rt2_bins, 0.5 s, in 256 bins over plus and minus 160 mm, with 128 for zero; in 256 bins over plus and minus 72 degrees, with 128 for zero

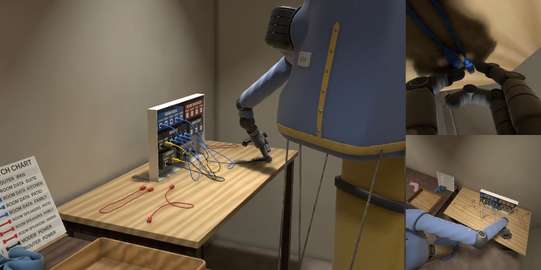R -428 -1030 847, -62 -16 -77, -34 -83 44, 0, tips 0 -28 170, 15 12 178, -15 -25 119. Base. Camera 1081 1088 1573, -45 -86 -23, -88 47 0

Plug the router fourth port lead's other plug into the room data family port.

0 130 128 133 128 128 128 255 128 129 127 128 128 128 128 128 128 128 128 128
